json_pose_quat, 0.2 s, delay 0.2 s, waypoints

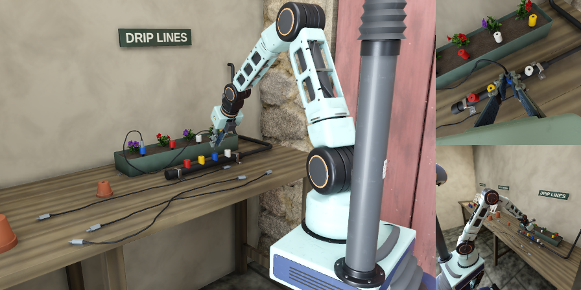R 625 -251 109, 59 -26 -76, -39 -92 1, 13. Base. Camera -280 740 471, 65 -71 -27, -75 -67 -2
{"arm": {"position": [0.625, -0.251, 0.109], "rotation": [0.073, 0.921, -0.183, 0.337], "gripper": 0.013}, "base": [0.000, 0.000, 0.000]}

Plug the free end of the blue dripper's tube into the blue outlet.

{"arm": {"position": [0.625, -0.250, 0.094], "gripper": 0.000}}
